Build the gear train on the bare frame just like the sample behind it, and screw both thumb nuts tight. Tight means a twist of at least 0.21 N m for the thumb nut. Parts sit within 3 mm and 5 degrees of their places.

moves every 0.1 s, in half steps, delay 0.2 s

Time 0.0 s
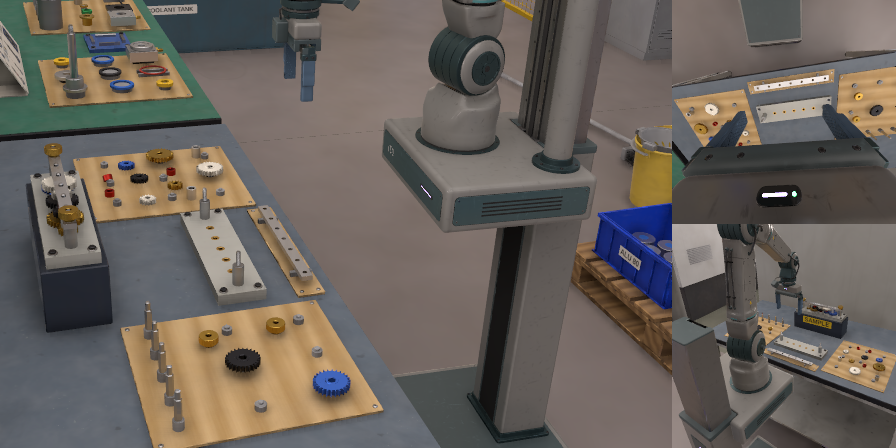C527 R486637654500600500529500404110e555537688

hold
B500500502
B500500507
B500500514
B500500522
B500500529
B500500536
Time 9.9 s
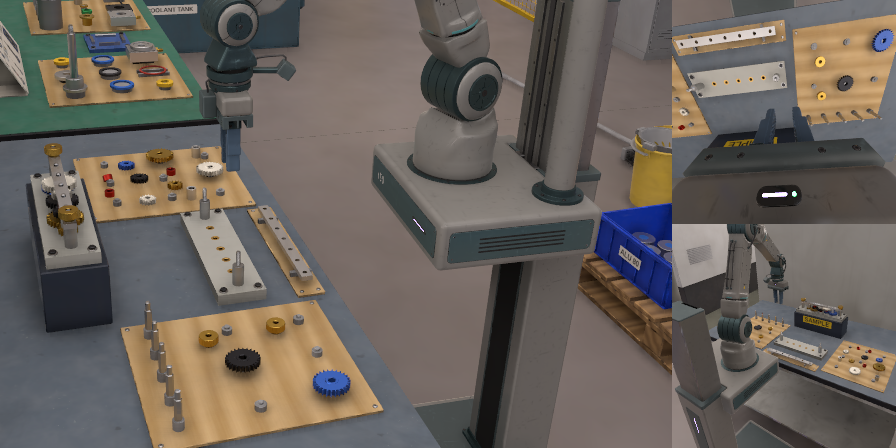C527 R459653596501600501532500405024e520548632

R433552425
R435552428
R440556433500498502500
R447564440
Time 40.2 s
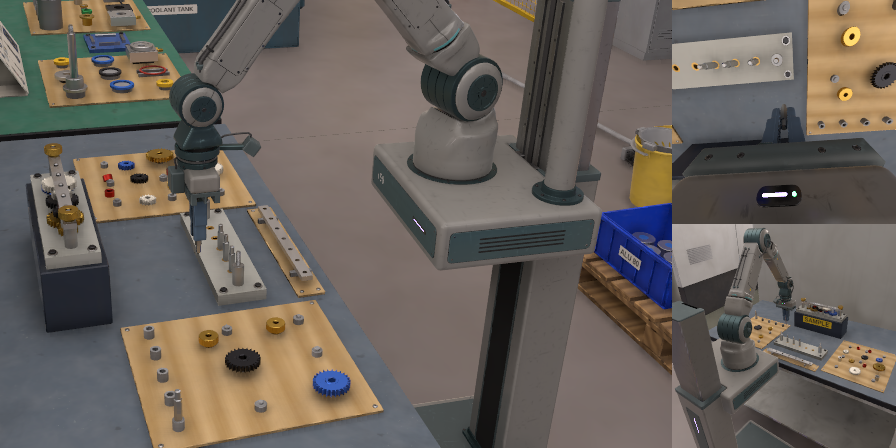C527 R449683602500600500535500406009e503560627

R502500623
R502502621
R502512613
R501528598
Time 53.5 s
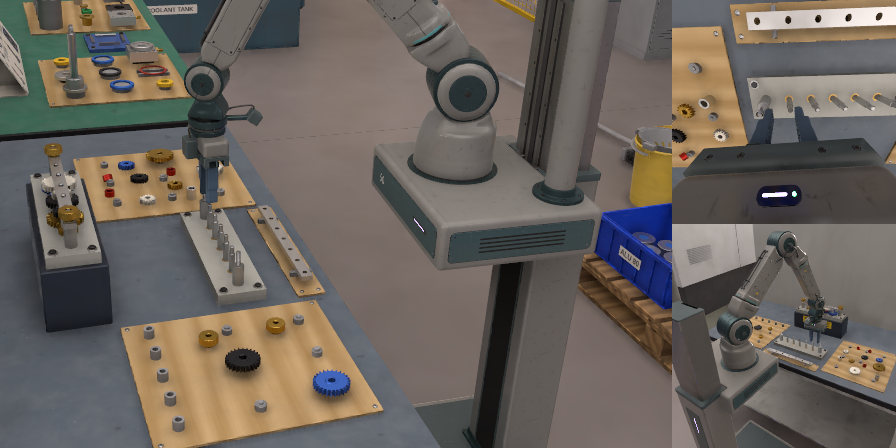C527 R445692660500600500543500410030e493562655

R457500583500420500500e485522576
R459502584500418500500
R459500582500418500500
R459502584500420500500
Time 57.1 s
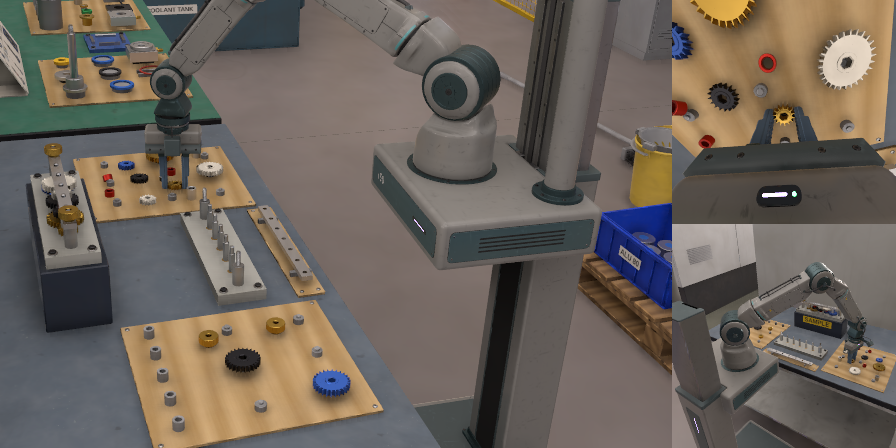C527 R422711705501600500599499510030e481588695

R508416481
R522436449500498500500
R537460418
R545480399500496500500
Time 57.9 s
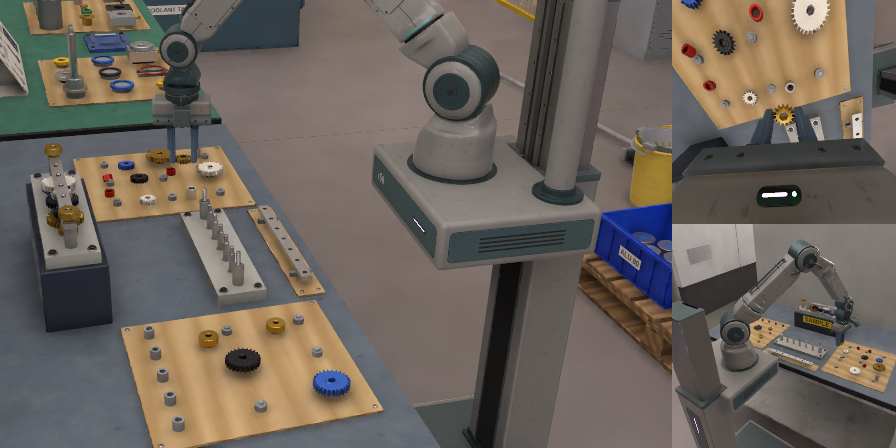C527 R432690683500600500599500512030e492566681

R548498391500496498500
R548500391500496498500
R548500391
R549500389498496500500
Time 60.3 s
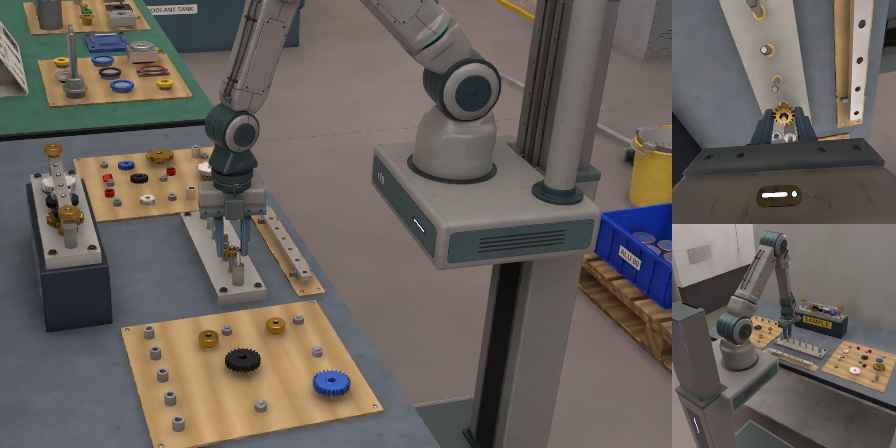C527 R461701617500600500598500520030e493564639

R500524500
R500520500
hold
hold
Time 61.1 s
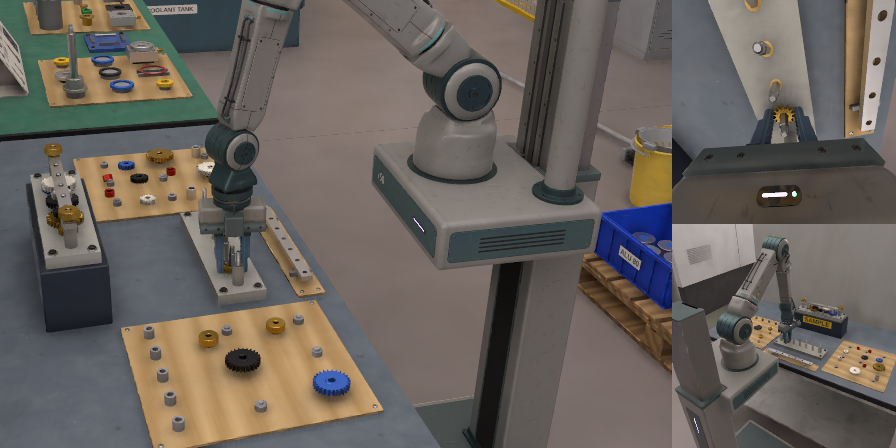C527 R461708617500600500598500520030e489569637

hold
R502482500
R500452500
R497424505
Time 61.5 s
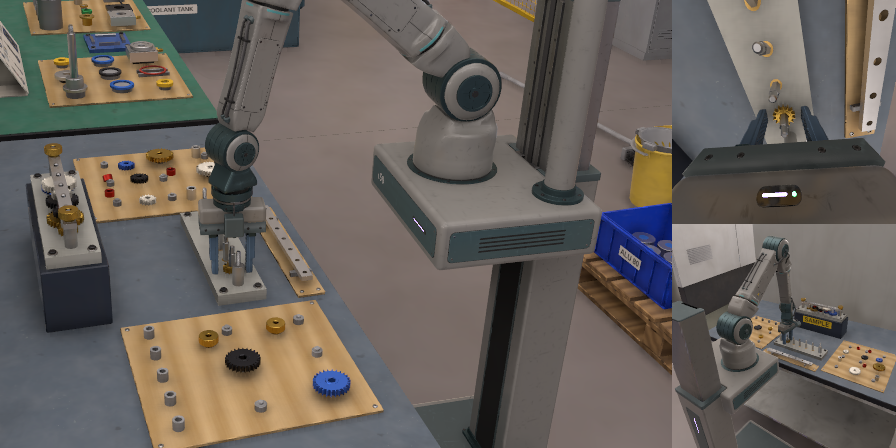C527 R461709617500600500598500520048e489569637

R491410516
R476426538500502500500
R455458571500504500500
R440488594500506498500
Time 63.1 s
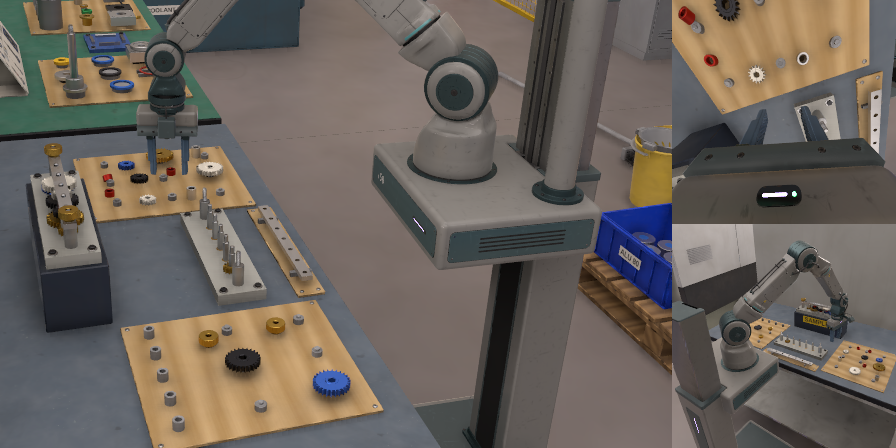C527 R423690679501600500600499510048e487571679

R436502604500506502500
R434502603502506500500
R434500603502506500500
R434500603
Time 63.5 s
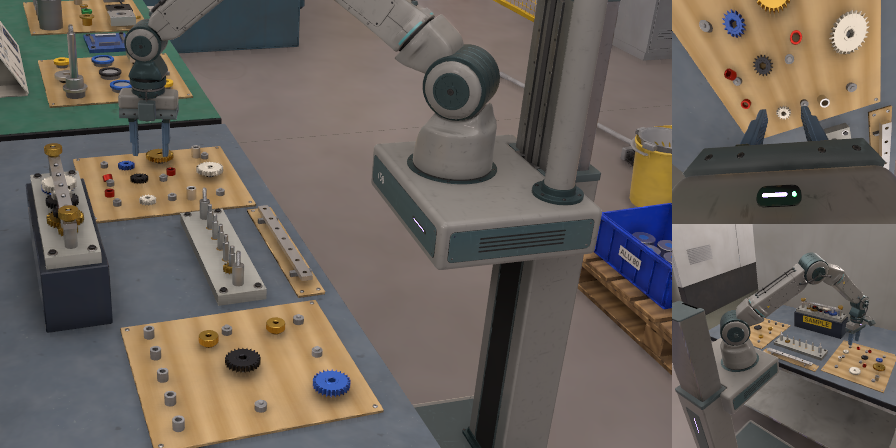C527 R410690699500600500600500506048e483581689

R436502604500504502500
R445516589502504502500
R458540565502504500500
R476556538
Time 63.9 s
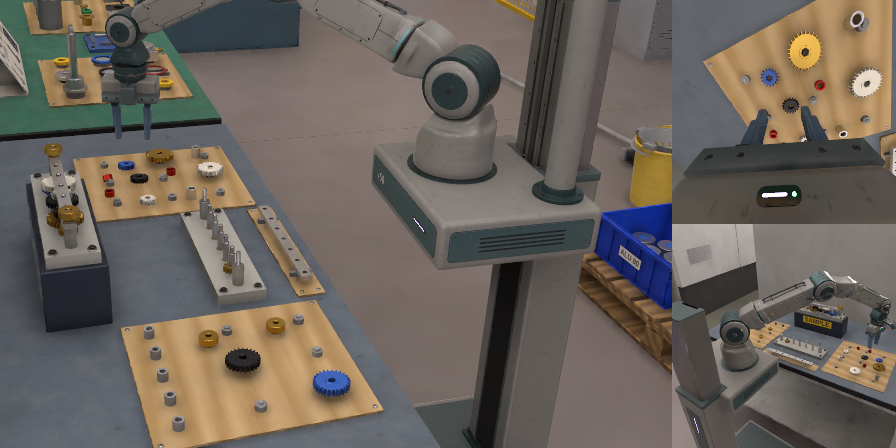C527 R398690720500600500600500503048e477598697

R489562516
R495544505
R498522500
hold
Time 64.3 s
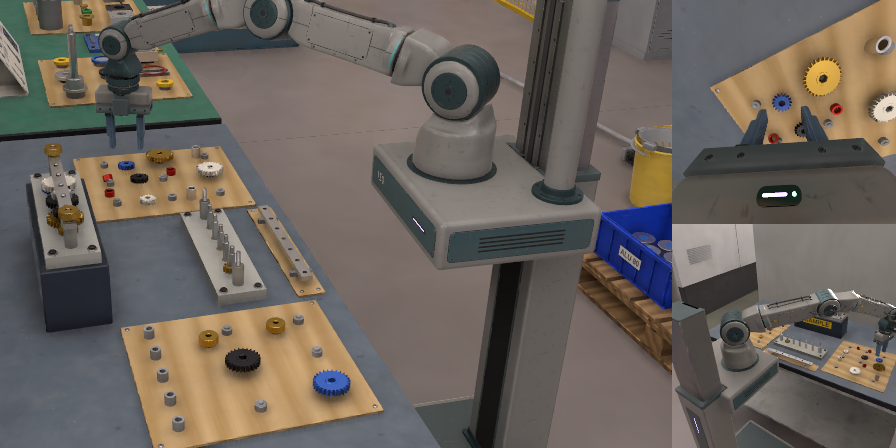C527 R393701727501600500600499502048e473616699

hold
hold
R500504500500514502500
R500510500500528502500
R500512500500536500500
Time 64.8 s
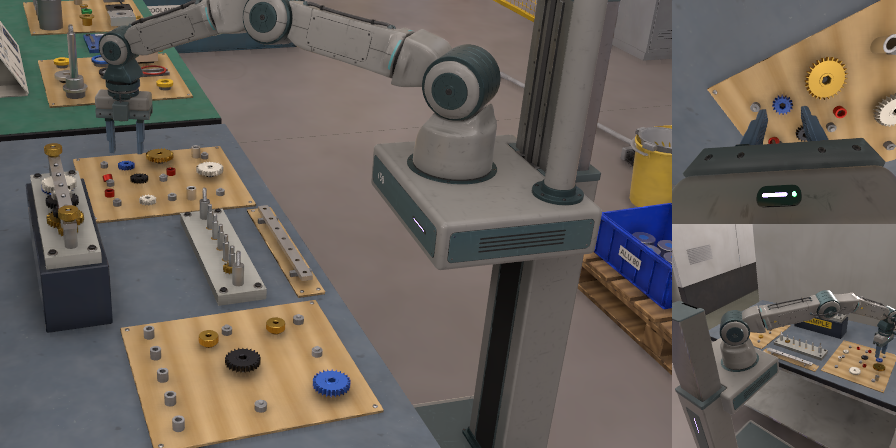C527 R393703727500600501600500502048e472618699

R498512500500536500500
R498510500500536500500
R498510500500538500500
R498510500500538500500
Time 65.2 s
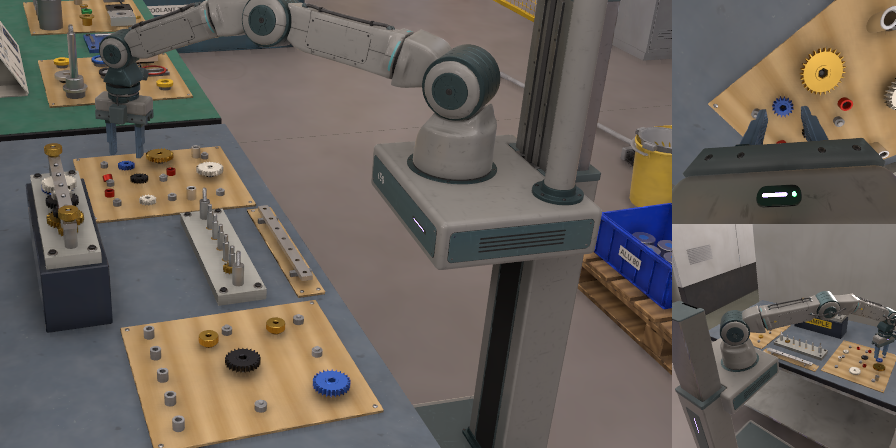C527 R393705727500600501598500481048e472620699

R498512500500536500500
R500512500500536500500
R500512500500534502500
R500518500500522502500
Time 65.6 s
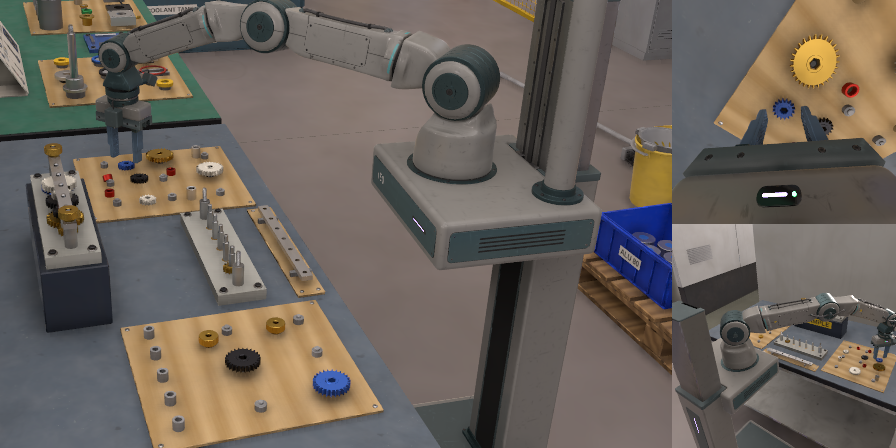C527 R392707727500600501590500456048e471622698

R500522502
R500518500
R500508500
hold
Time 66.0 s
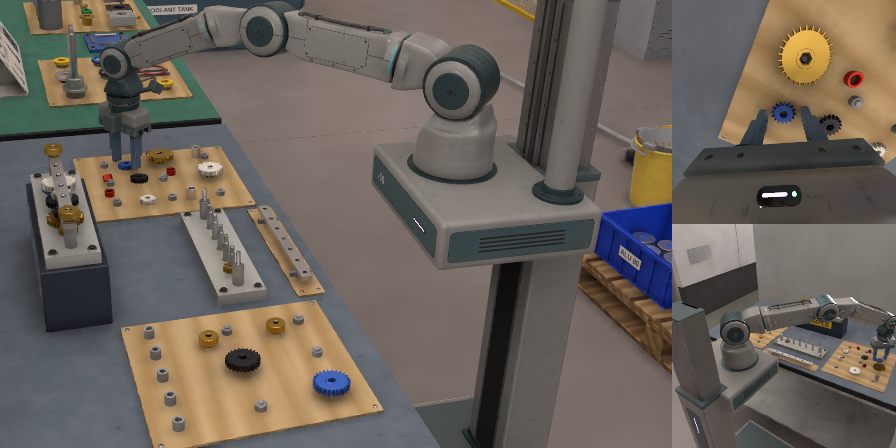C527 R392711727499600500582501442048e471625697

hold
hold
R500498500500500500460
R500498500500500500460
R500500500500500500465
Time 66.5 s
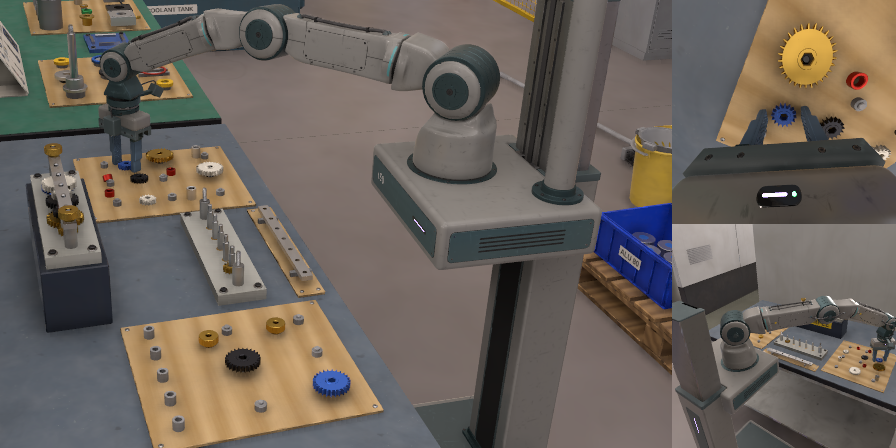C527 R392712727499600500582501442048e471625697

hold
hold
hold
R500482500
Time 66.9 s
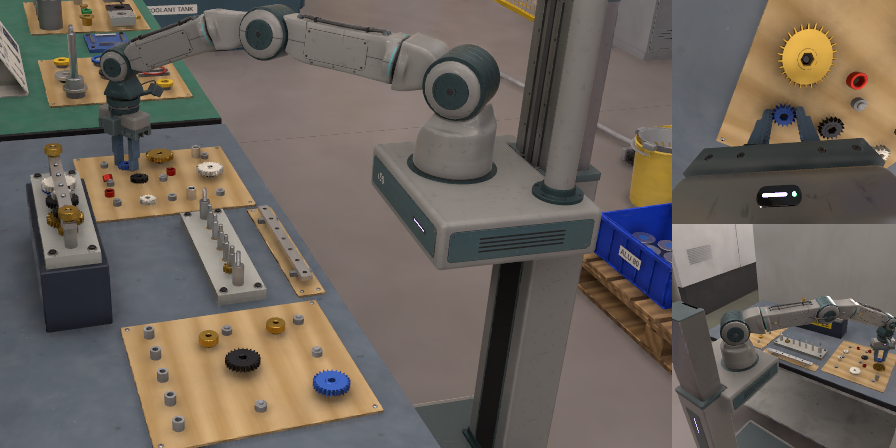C527 R392711727499600500582501442034e471625697

R500450500
R500420500
R502404498
R512414482500496500500
R534434454500486498500
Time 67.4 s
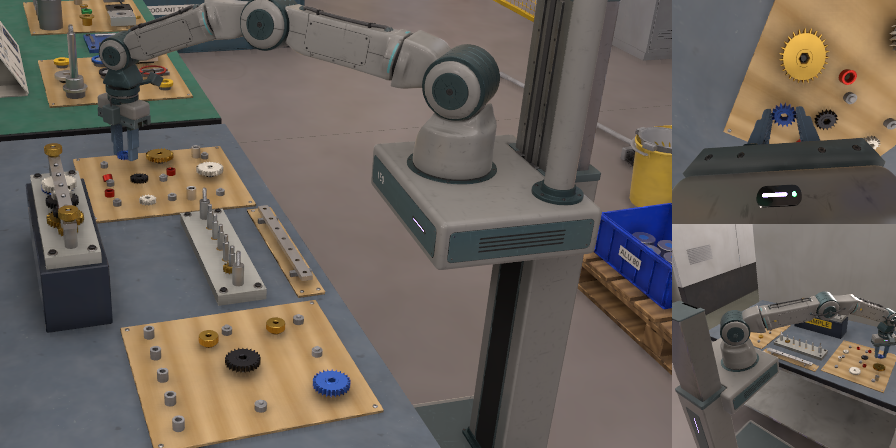C527 R392703727499600501582501442034e472619697

R554462423500476498500
R567482407500472500500
R571496402498468500500
R571500400498468498500
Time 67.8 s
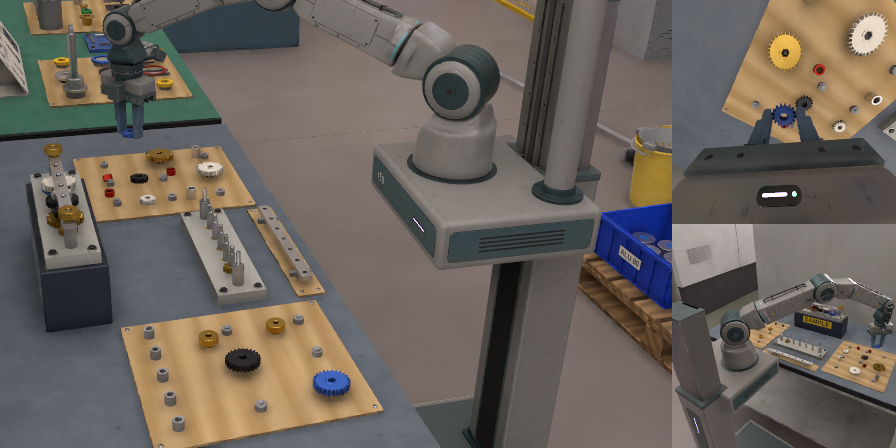C527 R398690719499600501586501449034e476598695

R571500398498468498500
R571500400500468498500
R573498400500466500500
R571500400500466500500
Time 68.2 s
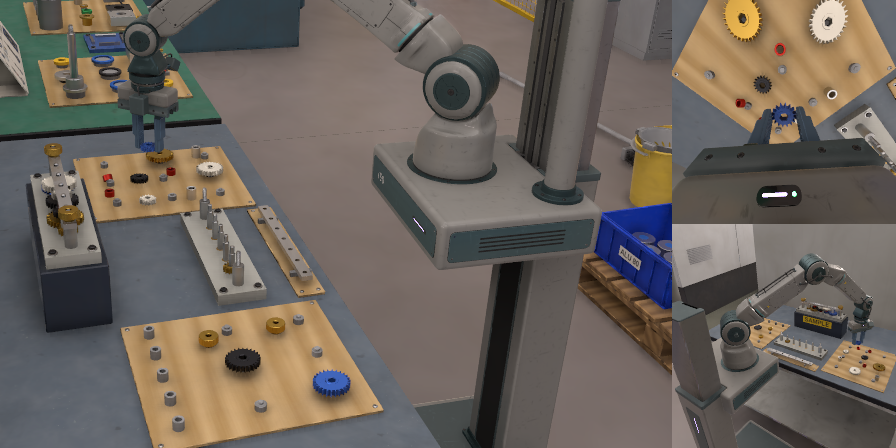C527 R414689697499600500596501472034e485577686

R571500400498468500500
R571500400498468498500
R571500402500468498500
R571500400500468500500
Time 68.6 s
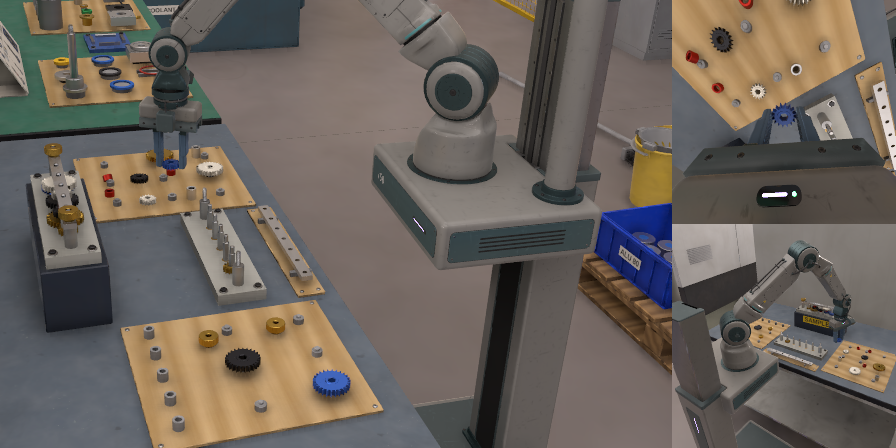C527 R426689679499600500600501492034e489569680

R571500400500468500500
R571498402500468500500
R560506416498472498500
R542522441498482498500
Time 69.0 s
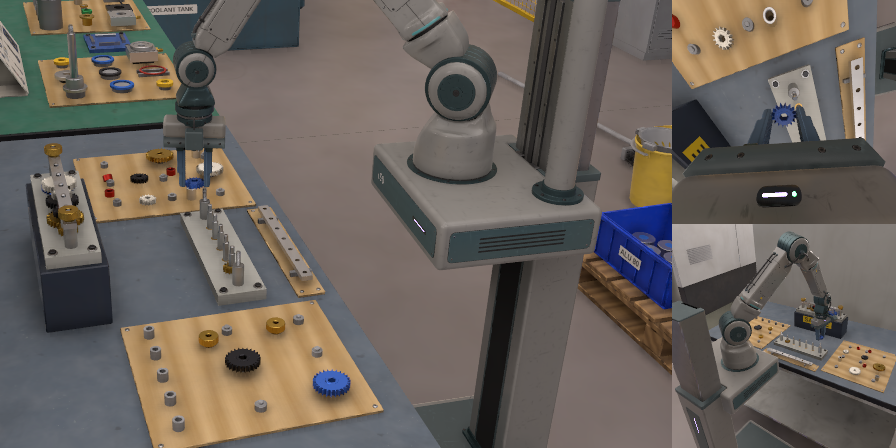C527 R441689660499600500599501514034e494562671

R522528470500492500500
R508518489500498500500
R503504496
hold
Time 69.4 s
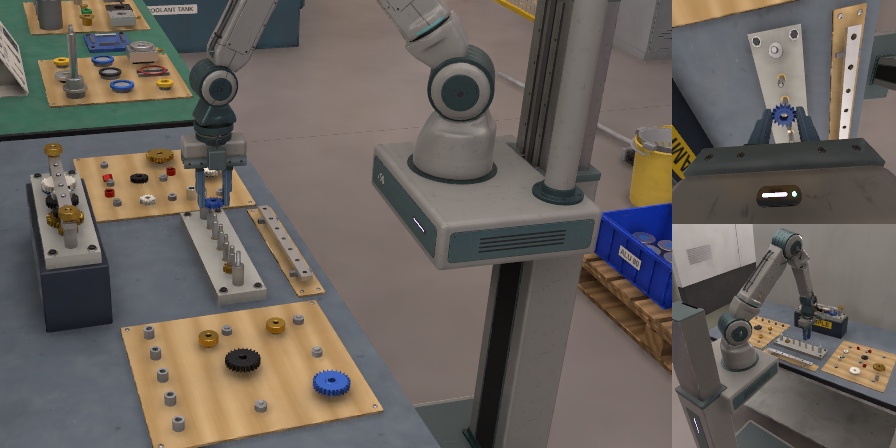C527 R450693647499600500596501528034e494560664

hold
R500506500500502502500
R502514502500504502500
R502522502500504502500
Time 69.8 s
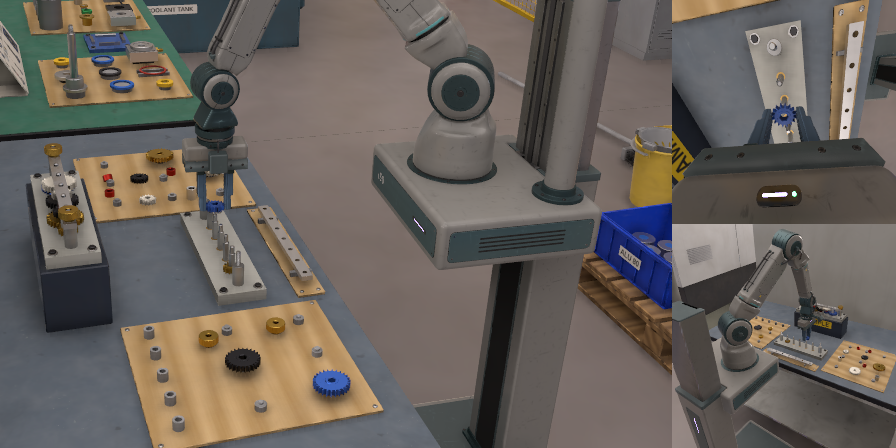C527 R450693646499600500596501528034e494561664

R500526502
R500526500
R500524500
R500526500
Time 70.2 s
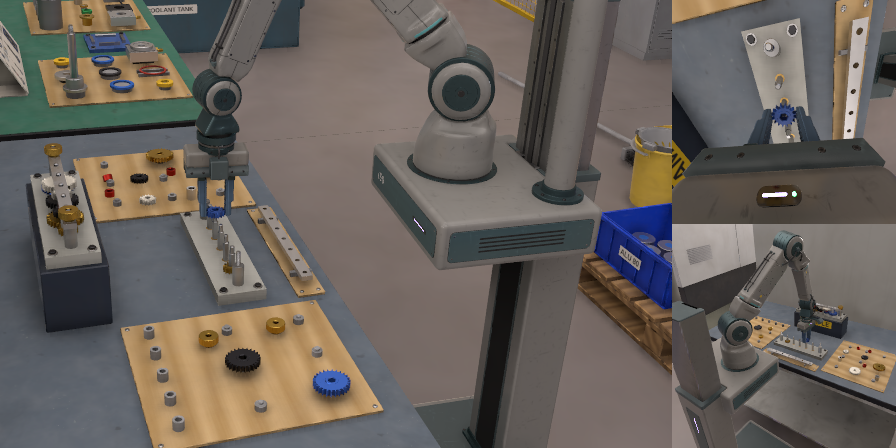C527 R450697647498600500597502526034e492563663

R500530500
R500532500
R500530500
R500524500
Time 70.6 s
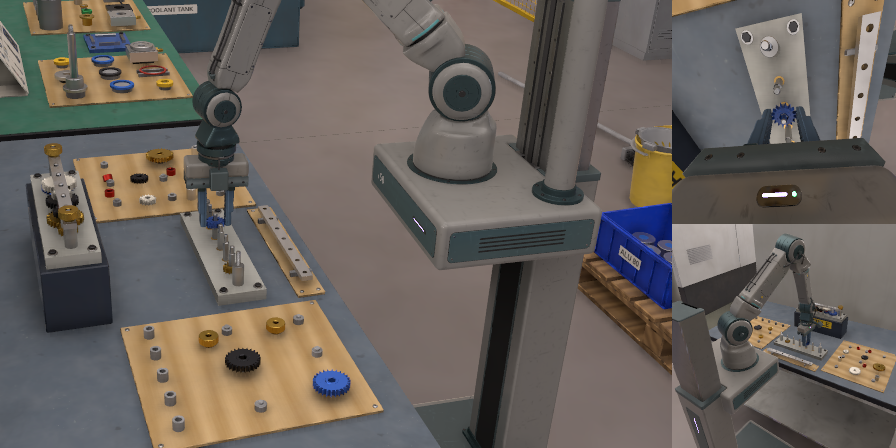C527 R450704647498600500597502526034e487567662

R500520500
hold
R500504500
hold
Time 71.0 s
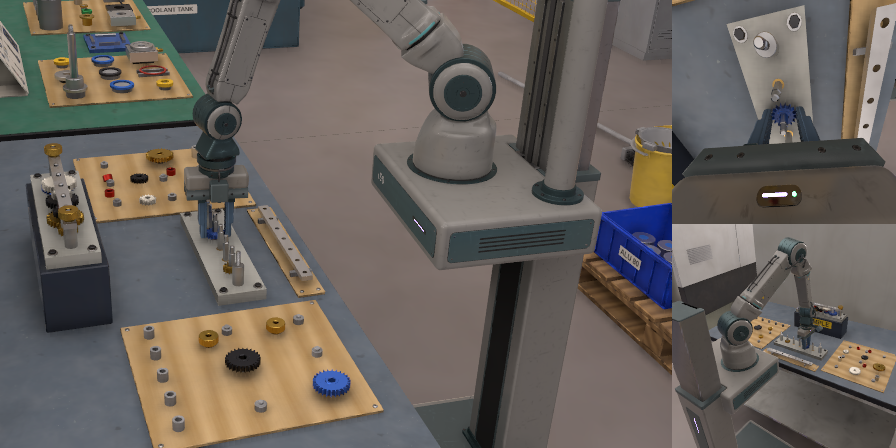C527 R450708647498600500597502526034e485570661

hold
R500502500500500500538
hold
hold
R502500500
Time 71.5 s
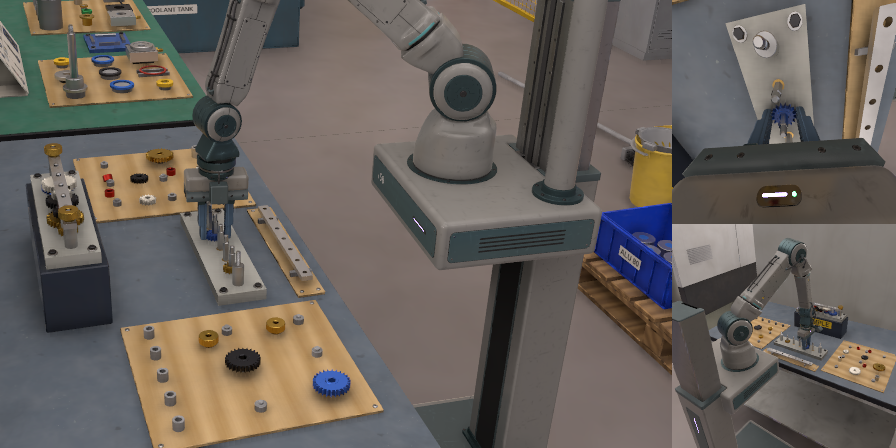C527 R450708647498600500597502526038e485570661

R502494500
R500468500
R500438502
R496418509
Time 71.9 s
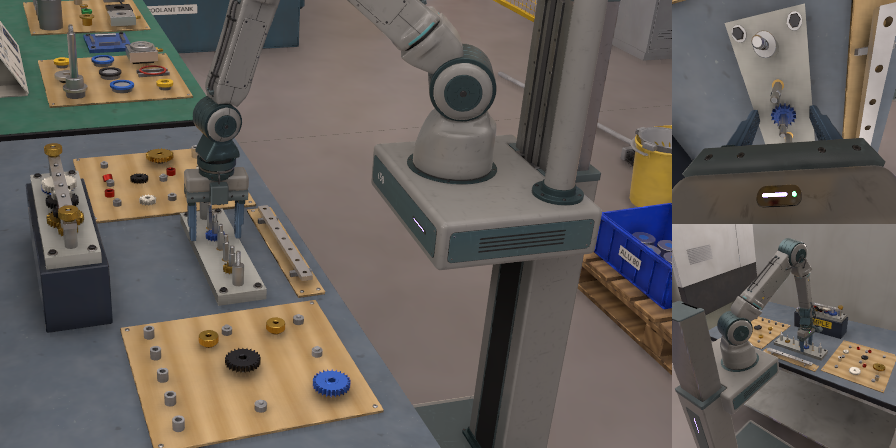C527 R450708647498600500597502526072e486569661

R489418522e551454529
R473442554e533476541
R459472584e509500555
R451494604e493516566
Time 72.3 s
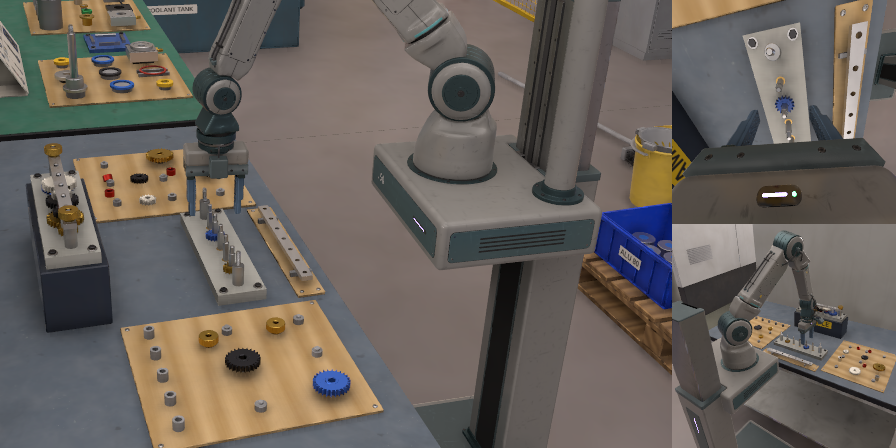C527 R449692649498600500597502526072e495560667

R450500608500498498500e489524565
R452500607
R450500606
R450500606
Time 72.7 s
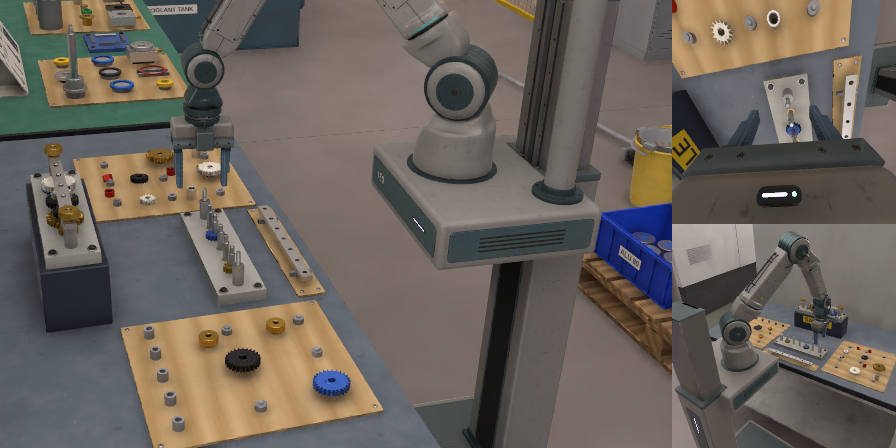C527 R441691667499600500596501526072e494563677

R450500606500498500500
R450500606
R450500606
R452502607502500500500
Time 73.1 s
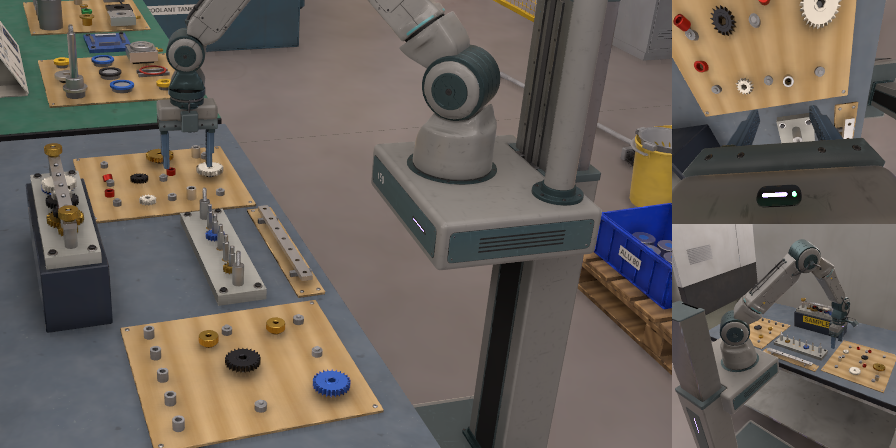C527 R431690688499600500596501527072e492569689

R452500607502498500500
R450500606
R450500606
R451502604
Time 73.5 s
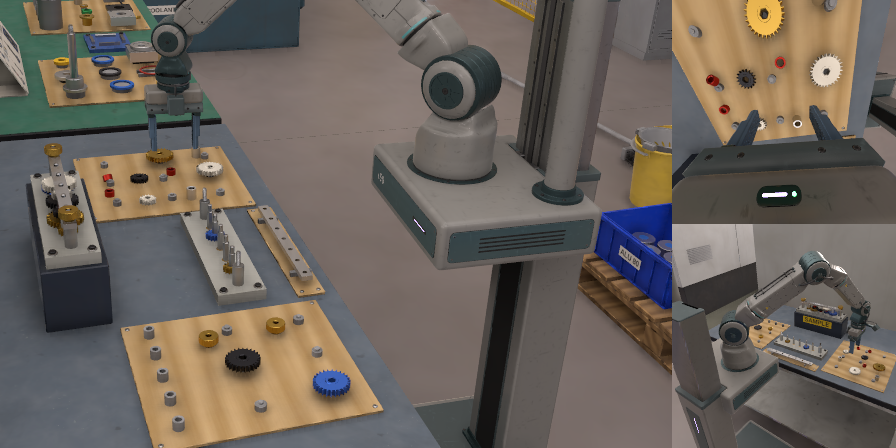C527 R420690712500600500596500529072e489581702

R453506601502498500500
R464528578
R476552550
R487562522
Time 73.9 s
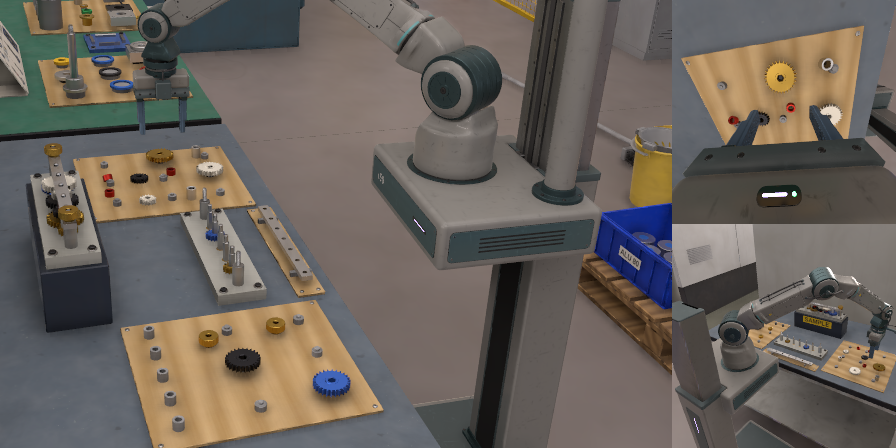C527 R411691731500600500596500529072e486592708

R495554507
R500532500
hold
hold
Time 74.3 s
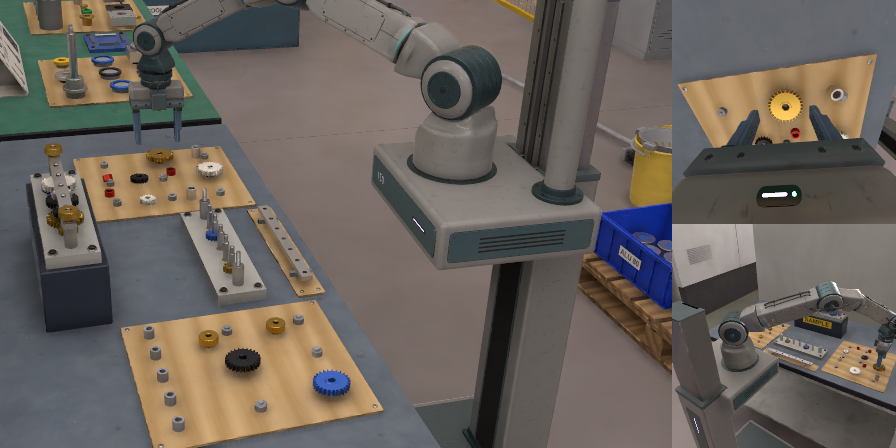C527 R408701738500600500596500530072e483605711

hold
hold
R502514498500494500500
R505528497500490500500
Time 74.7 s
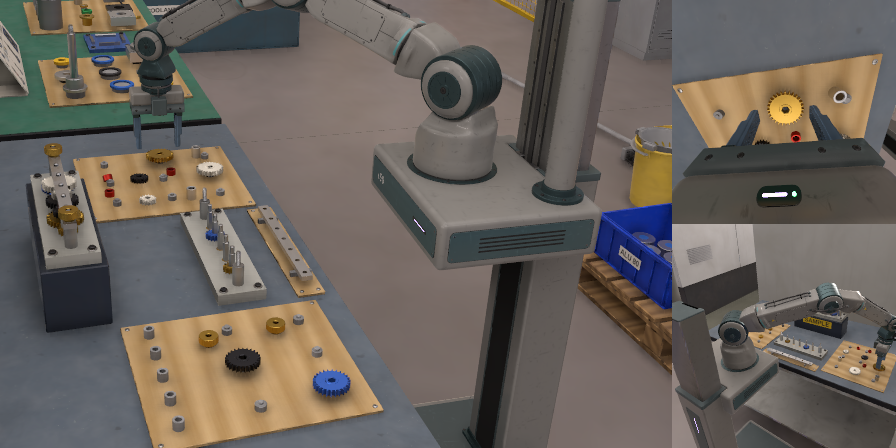C527 R408703737499600501596500530072e482605711

R504534499500492498500
R502526500
R500514498500498500500
hold
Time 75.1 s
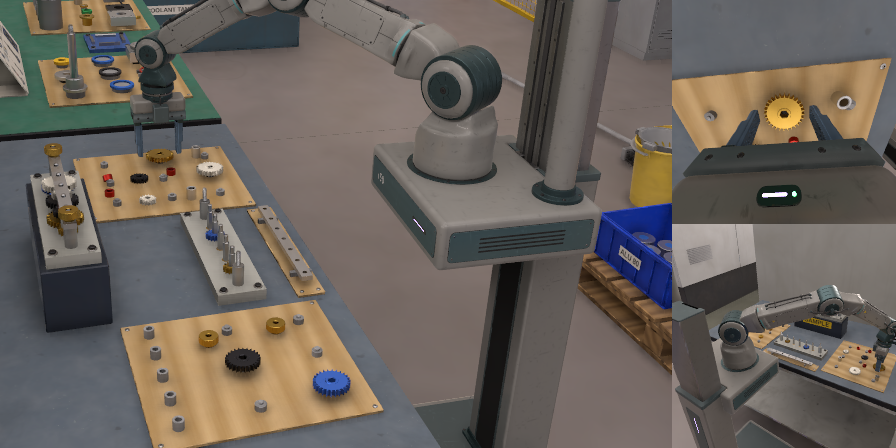C527 R409708737500600501594500534072e482607711

R500500500
hold
hold
R500500500500500500460
R500500500500500500460
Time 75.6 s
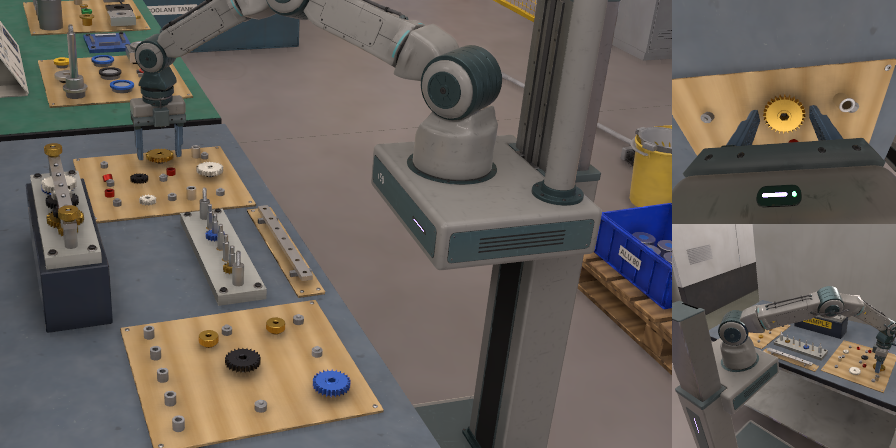C527 R409709737500600501594500535072e482609711

R500500500500500500460
R500500500500500500490
R500500500500500500490
R500500500500500500490
R500484500
R500454500
R500422498
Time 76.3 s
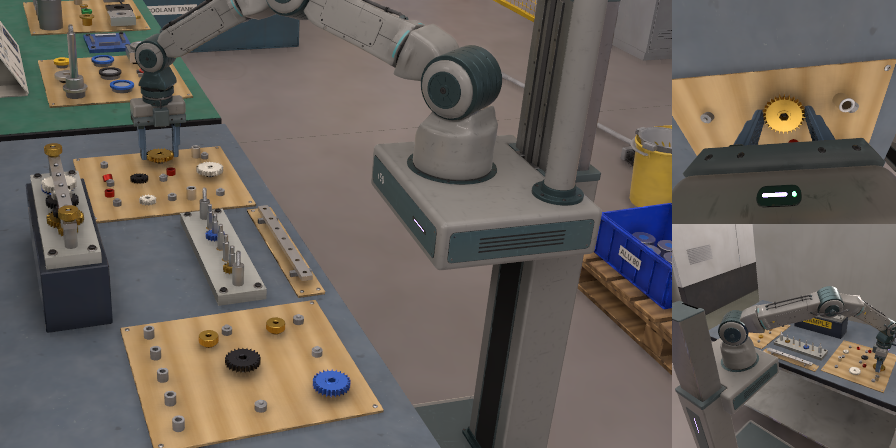C527 R409709737500600501594500535059e482608711

R504406493
R512418472
R527446438
R541474408
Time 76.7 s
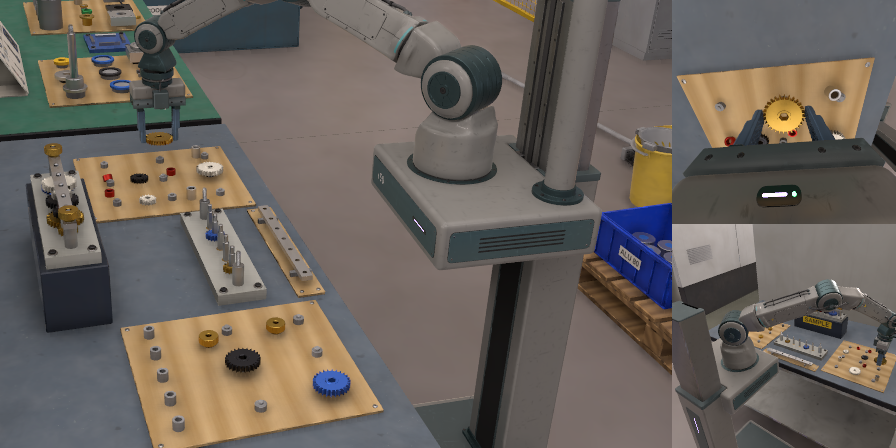C527 R409694736500600501594500535059e485597710

R547488395
R548496393
R548498393
R546498391
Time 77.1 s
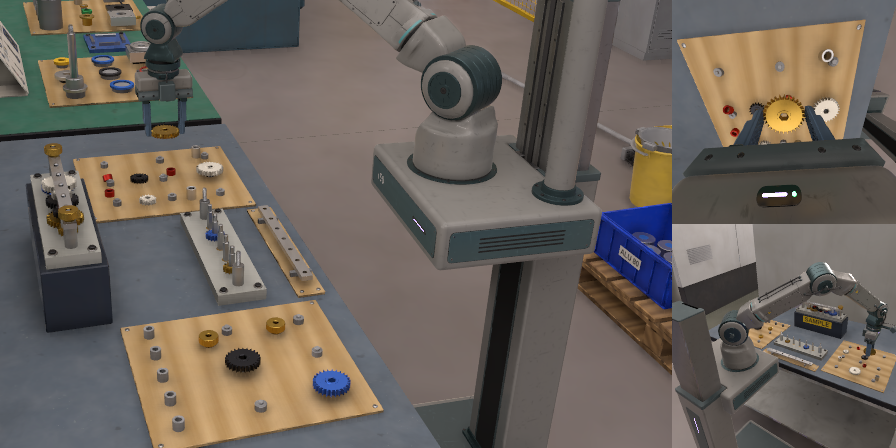C527 R416689721500600501594500535059e489584704

R546498391
R548498391
R548498393
R548498393
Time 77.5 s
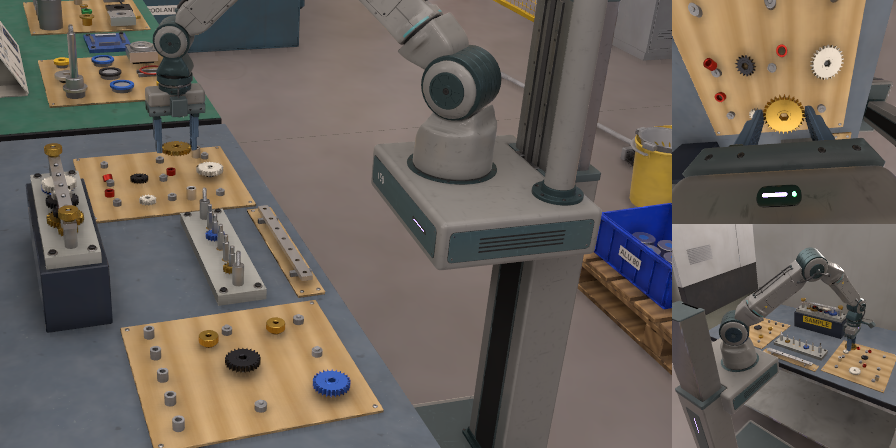C527 R425689700500600501594500535059e491573694

R548498393
R548498393
R548498393
R548498393
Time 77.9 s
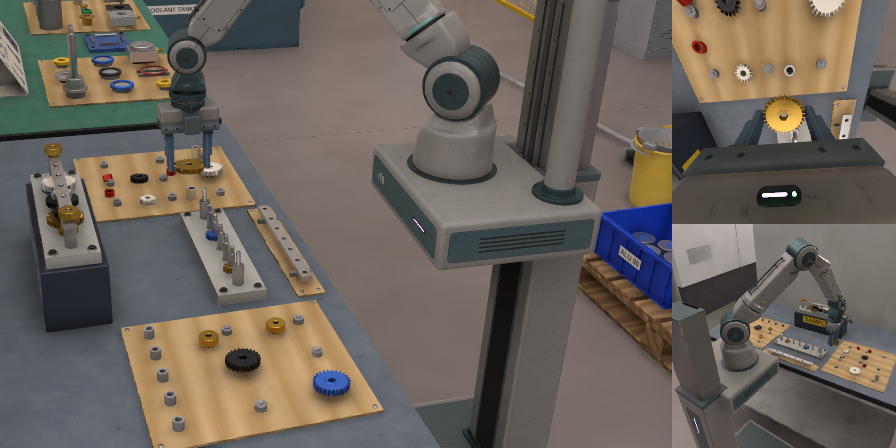C527 R435689678500600501594500535059e493566683

R548498393
R548498393
R548500391
R546498393
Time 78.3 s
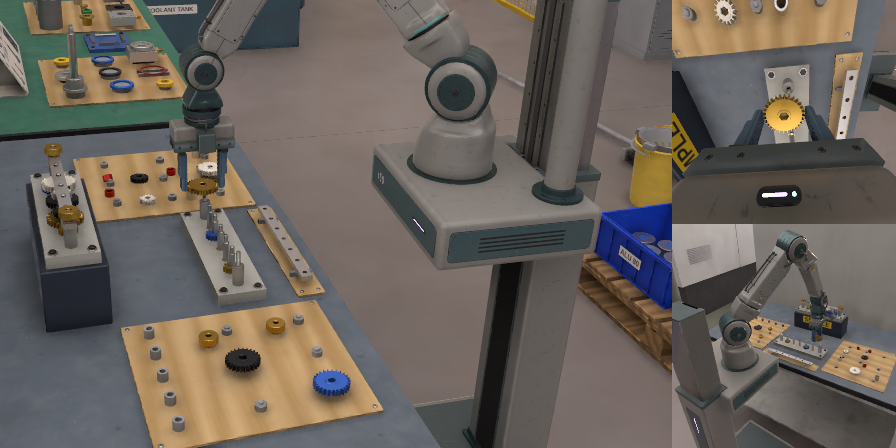C527 R444689657500600501594500535059e495561671

R546498393
R540506410
R529522438
R514526470
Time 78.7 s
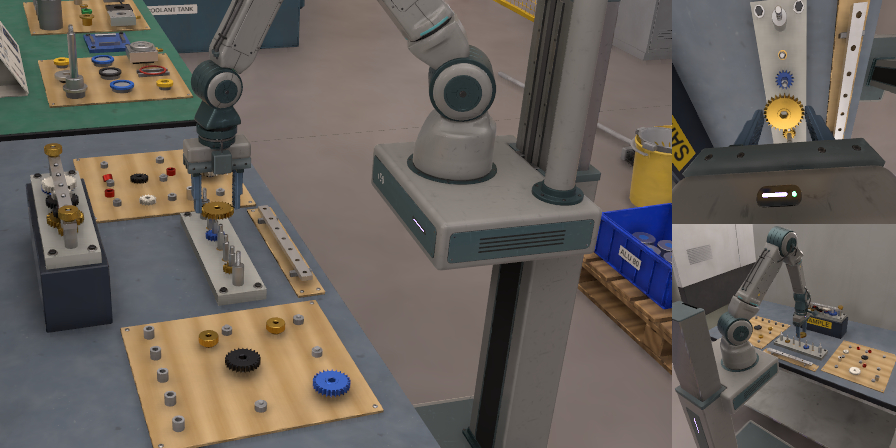C527 R453689635500600501594500535059e497558658

R504516489
hold
hold
hold
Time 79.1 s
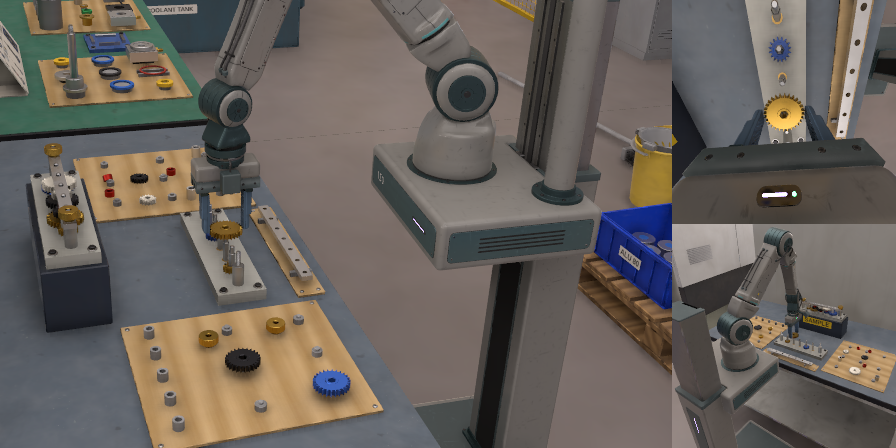C527 R457693627500600501594500535059e495560651

R500498502
R502500502
R502510502
R502520500500502500500
R500524500
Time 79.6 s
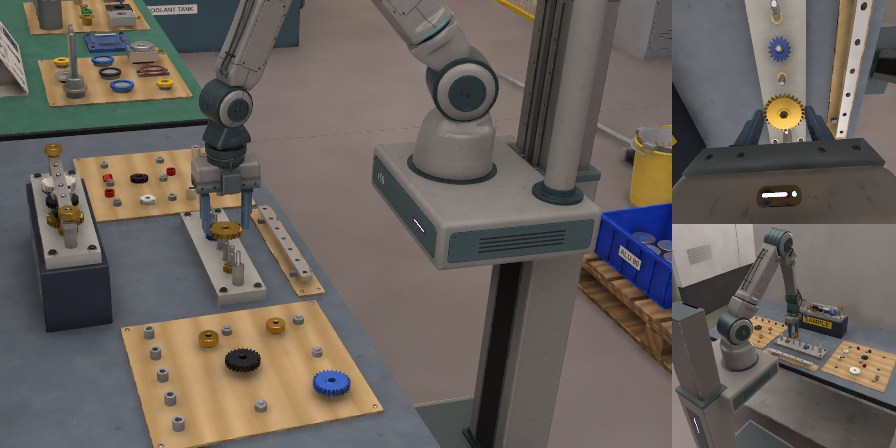C527 R457694627500600501594500535059e495560651

R500522500500498500500
R500526502500490500500
R500530502500484500500
R500530502500488500500
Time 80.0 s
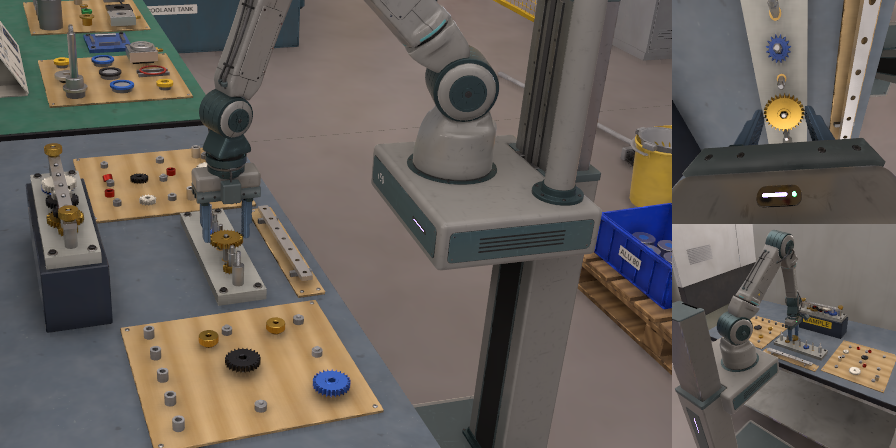C527 R457698627500600501594500535059e492562650

R500528500
R500524500
R500520498
hold
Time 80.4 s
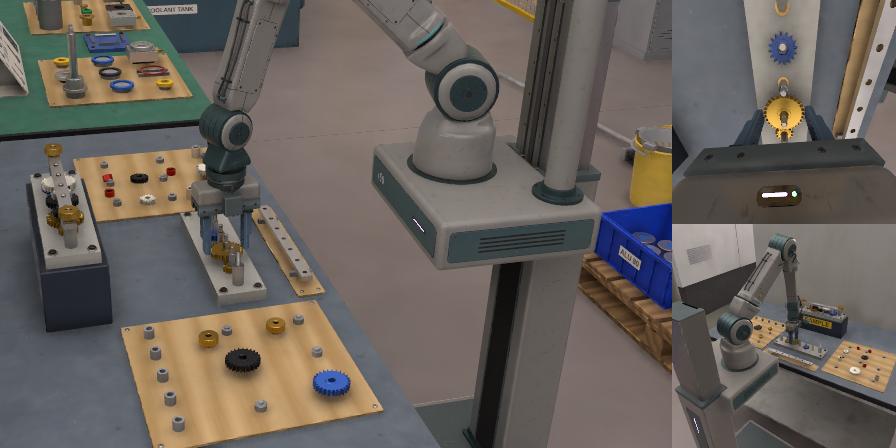C527 R457705627500600501591500541059e489566649

hold
hold
hold
R500500500500500500515
R500500500500500500511
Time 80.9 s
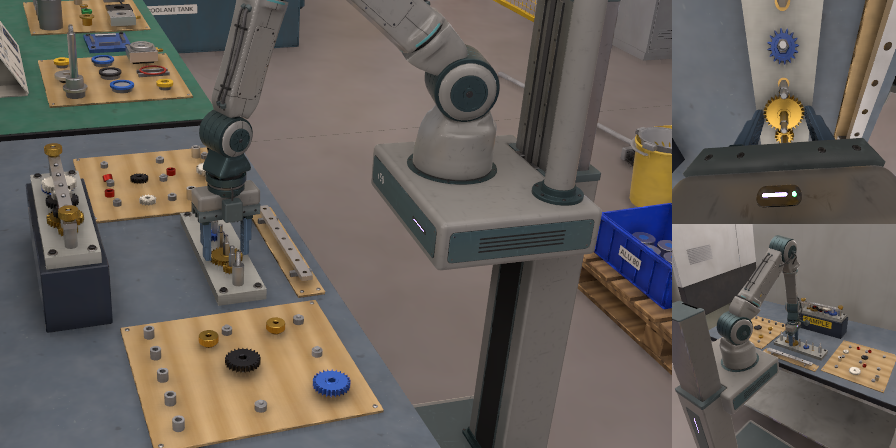C527 R457707627500600501591500541059e487568648

hold
hold
R500484500
R500454500
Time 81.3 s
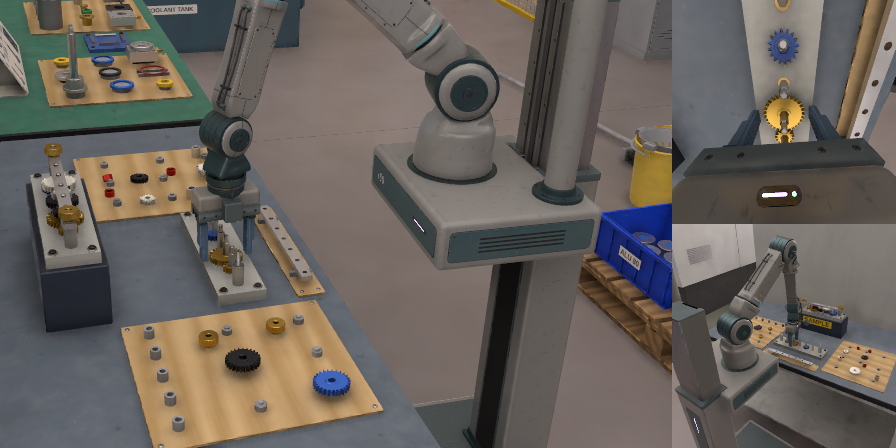C527 R457707627500600501591500541070e487568648

R505428493
R513418478
R526436452
R542466423500502500500
